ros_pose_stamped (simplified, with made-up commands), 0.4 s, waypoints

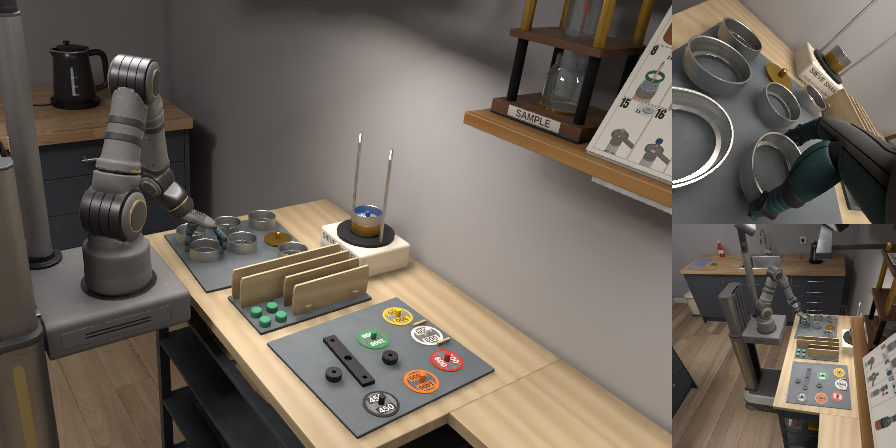R 323 173 873, 0 0 -100, 88 -47 0, 75, tips 13 -2 105, 20 88 105, 5 83 105. Base. Camera -255 -1155 1663, 54 72 -44, 82 -56 8
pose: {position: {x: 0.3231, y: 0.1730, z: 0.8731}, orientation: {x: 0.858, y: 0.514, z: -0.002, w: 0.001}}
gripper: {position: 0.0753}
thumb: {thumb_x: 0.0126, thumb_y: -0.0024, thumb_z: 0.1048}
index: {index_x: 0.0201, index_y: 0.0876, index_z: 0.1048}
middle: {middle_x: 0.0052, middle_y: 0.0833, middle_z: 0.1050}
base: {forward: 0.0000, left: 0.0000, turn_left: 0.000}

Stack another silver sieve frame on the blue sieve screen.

pose: {position: {x: 0.3240, y: 0.1732, z: 0.8856}, orientation: {x: 0.858, y: 0.514, z: -0.002, w: 0.001}}
gripper: {position: 0.0570}
thumb: {thumb_x: 0.0130, thumb_y: 0.0211, thumb_z: 0.1050}
index: {index_x: 0.0199, index_y: 0.0766, index_z: 0.1081}
middle: {middle_x: 0.0052, middle_y: 0.0697, middle_z: 0.1049}
base: {forward: 0.0001, left: 0.0000, turn_left: 0.000}
